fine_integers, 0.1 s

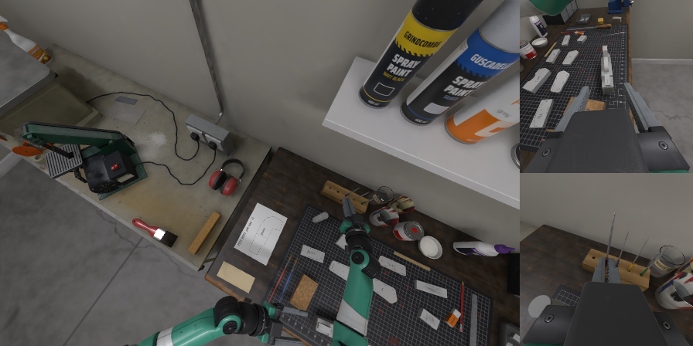R 461 -293 969, 85 -3 -52, -3 -100 0, 4. L 50 -144 986, -14 -85 -50, -99 17 0, 62. Base. Camera 255 8 1674, 36 5 -93, 15 -99 0
46139,-29326,96890,27238,-462,15310,400,5048,-14393,98588,14252,-16933,8253,6224,0,0,0

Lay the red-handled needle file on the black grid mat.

45609,-29316,97090,27061,-463,15600,0,5058,-14393,98588,14266,-16934,8269,6224,5,0,0
